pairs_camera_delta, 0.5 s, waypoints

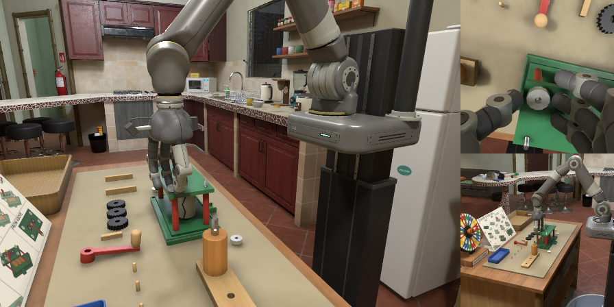R -135 68 694, 0 96 27, -54 -23 81, 35, tips 0 -30 175, 30 29 178, 0 29 178, -30 29 178. Base. Camera 412, 0 -96 -26

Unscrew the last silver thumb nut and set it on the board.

position x=+0 y=+0 z=+0 grip=-9 thumb thumb_x=+0 thumb_y=+4 thumb_z=+0 index index_x=+0 index_y=-12 index_z=+0 middle middle_x=+0 middle_y=-3 middle_z=+0 ring ring_x=+0 ring_y=-12 ring_z=+0 | base forward=+0 left=+0 turn_left=+0.0
